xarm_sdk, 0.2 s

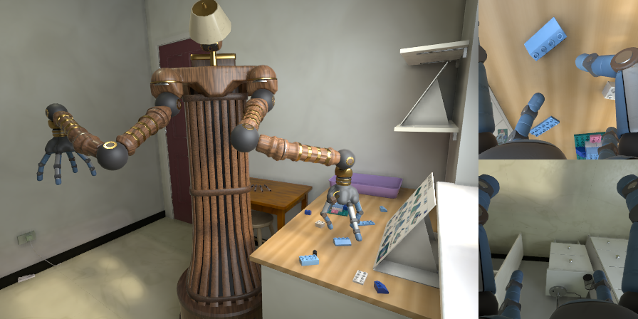R 230 -702 286, 0 0 -100, 98 17 0, 195, tips 0 -110 179, 109 0 179, 0 109 179, -109 0 179. L 477 497 59, 0 0 -100, 1 -100 0, 74, tips 0 47 179, 136 0 166, 0 -47 179, -143 0 160. Base. Camera 1487 -11 566, -98 8 -20, 9 100 -4
right.set_servo_cartesian([230.0, -701.7, 285.7, -180.0, 0.0, 100.0])
right.set_gripper_position(850)
right.move_thumb(0.0, -109.6, 178.9)
right.move_index(109.4, 0.0, 179.0)
right.move_middle(0.0, 109.4, 179.0)
right.move_ring(-109.4, 0.0, 179.0)
left.set_servo_cartesian([476.7, 497.2, 59.1, 180.0, 0.1, 0.6])
left.set_gripper_position(324)
left.move_thumb(0.0, 46.9, 178.9)
left.move_index(135.6, 0.0, 166.3)
left.move_middle(-0.3, -47.1, 179.2)
left.move_ring(-143.4, 0.0, 159.9)
base.move(0.0, 0.0, 0.0)

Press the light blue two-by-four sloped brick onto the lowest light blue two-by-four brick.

right.set_servo_cartesian([230.0, -701.6, 285.7, -180.0, 0.0, 100.0])
left.set_servo_cartesian([512.4, 480.8, 53.8, 180.0, 0.2, -4.4])
left.move_thumb(0.0, 47.0, 178.8)
left.move_index(141.3, 0.0, 161.3)
left.move_middle(-0.3, -47.2, 179.1)
left.move_ring(-146.1, 0.0, 157.4)
base.move(0.1, -0.1, 0.0)
